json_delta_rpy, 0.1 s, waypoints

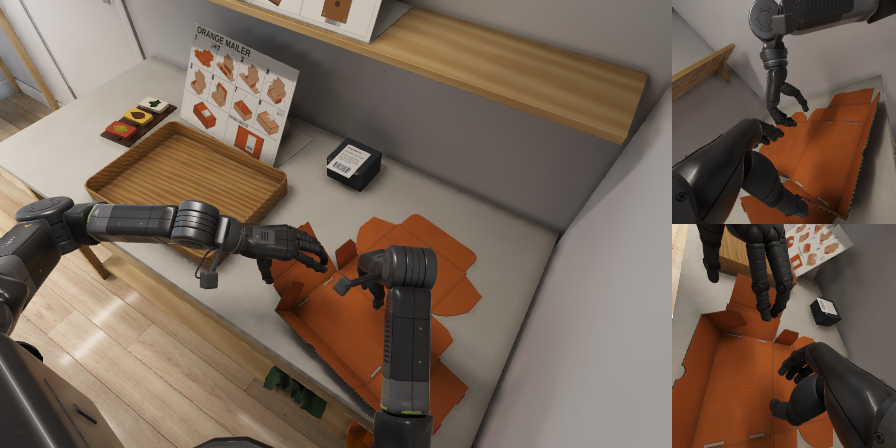R 541 -23 139, -6 -11 -99, 50 86 -12, 37, tips 15 21 124, 21 73 126, 4 73 125, -12 73 122, -28 75 109. L 458 109 171, 23 -21 -95, -71 63 -31, 96, tips 15 11 123, 21 -103 125, 4 -105 125, -12 -106 122, -28 -102 103. Base. Camera 180 -251 894, 46 42 -78, 68 -73 1

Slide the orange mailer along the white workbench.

{"right": {"position": {"x": 0.0, "y": 0.0, "z": -0.2}, "grip": 0.39, "thumb": {"thumb_x": 0.1, "thumb_y": 0.0, "thumb_z": 0.0}, "index": {"index_x": 0.1, "index_y": 0.5, "index_z": 0.1}, "middle": {"middle_x": 0.0, "middle_y": 0.2, "middle_z": 0.1}, "ring": {"ring_x": 0.0, "ring_y": -0.7, "ring_z": 0.0}, "little": {"little_x": -0.2, "little_y": -0.7, "little_z": 0.1}}, "left": {"position": {"x": -9.5, "y": -5.6, "z": -2.6}, "rotation": {"roll": 0.0, "pitch": 0.2, "yaw": -0.6}, "thumb": {"thumb_x": -0.2, "thumb_y": -1.3, "thumb_z": 0.5}, "index": {"index_x": 0.0, "index_y": 0.1, "index_z": -0.3}, "middle": {"middle_x": 0.0, "middle_y": 1.0, "middle_z": 0.1}, "ring": {"ring_x": -0.5, "ring_y": 1.0, "ring_z": 0.1}, "little": {"little_x": -0.6, "little_y": -1.1, "little_z": -0.3}}, "base": {"forward": 0.0, "left": 0.2, "turn_left": 0.0}}
